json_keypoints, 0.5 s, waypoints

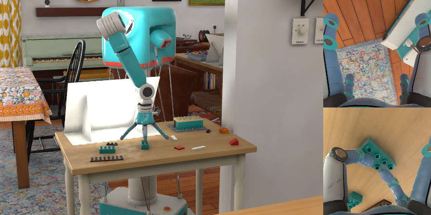R 277 -491 771, -1 0 -100, 51 -86 0, 20, tips 0 -16 111, 94 0 110, 0 17 111, -96 0 108. L -131 349 475, 7 -3 -100, 97 -22 8, 126, tips 0 73 123, 73 0 123, 0 -73 123, -73 0 123. Base. Camera 1118 -2084 1339, -42 88 -23, 90 43 0
{"right": {"points": [277.7, -490.7, 890.8, 266.9, -474.2, 770.8, 286.9, -508.3, 770.8], "thumb": [0.0, -16.3, 111.0], "index": [94.1, 0.0, 110.5], "middle": [0.0, 16.6, 110.6], "ring": [-96.0, 0.0, 108.5]}, "left": {"points": [-139.9, 352.7, 595.1, -60.4, 332.8, 481.0, -202.5, 365.1, 469.9], "thumb": [0.0, 72.7, 123.1], "index": [72.8, 0.0, 123.1], "middle": [0.0, -72.8, 123.1], "ring": [-72.8, 0.0, 123.1]}, "base": [0.0, 0.0, 0.000]}

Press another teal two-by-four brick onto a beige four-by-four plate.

{"right": {"points": [277.1, -491.4, 876.9, 266.3, -474.7, 756.9, 286.6, -509.2, 757.0], "thumb": [0.0, -16.6, 111.1], "index": [96.7, 0.0, 108.0], "middle": [0.0, 16.8, 110.6], "ring": [-96.1, 0.0, 108.4]}, "left": {"points": [-139.6, 352.6, 595.1, -60.3, 332.7, 480.9, -202.3, 365.0, 470.0]}}
